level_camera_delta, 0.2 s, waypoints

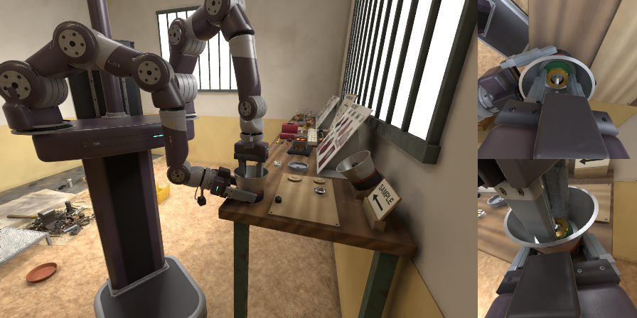R 34 309 617, 94 33 10, 11 0 -99, 84. L 38 275 617, 0 100 1, 95 0 -32, 42. Base. Camera 332, 0 31 95, 100 0 0

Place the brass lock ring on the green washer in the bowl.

R500500500500500500490 L500500500500557500490 B500500500
